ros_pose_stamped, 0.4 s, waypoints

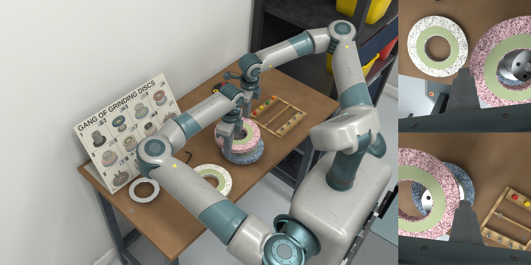R 528 -282 142, 1 -3 -100, 26 -96 3, 0. L 479 -96 140, -2 4 -100, 27 -96 -4, 0. Base. Camera -75 694 1275, 45 -51 -73, -77 -64 -2
right_pose: {position: {x: 0.5285, y: -0.2815, z: 0.1421}, orientation: {x: 0.991, y: 0.132, z: 0.005, w: 0.013}}
right_gripper: {position: 0.0000}
left_pose: {position: {x: 0.4788, y: -0.0955, z: 0.1398}, orientation: {x: -0.991, y: -0.135, z: 0.005, w: 0.022}}
left_gripper: {position: 0.0000}
base: {forward: 0.0000, left: 0.0000, turn_left: 0.000}

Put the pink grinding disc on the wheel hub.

right_pose: {position: {x: 0.5247, y: -0.3148, z: 0.1347}, orientation: {x: 0.991, y: 0.131, z: 0.001, w: 0.001}}
right_gripper: {position: 0.0003}
left_pose: {position: {x: 0.4810, y: -0.1483, z: 0.1332}, orientation: {x: -0.991, y: -0.130, z: 0.000, w: 0.005}}
base: {forward: 0.0001, left: 0.0000, turn_left: 0.000}
